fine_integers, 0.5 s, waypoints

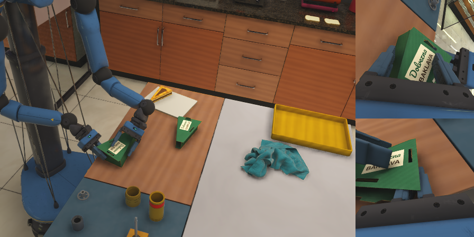R 467 -46 31, 83 17 -53, 19 -98 -2, 15. L 509 15 57, 5 -80 -59, -75 -42 51, 76. Base. Camera 1369 -778 1140, -46 65 -61, 78 62 7
46696,-4550,3149,-26465,-2441,-14614,1500,50909,1453,5657,20693,-8971,5161,7588,0,0,0

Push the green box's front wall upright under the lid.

38096,-1421,4253,-25598,-5127,-13759,1500,50867,1429,5653,20705,-8984,5166,7586,-7,0,-1
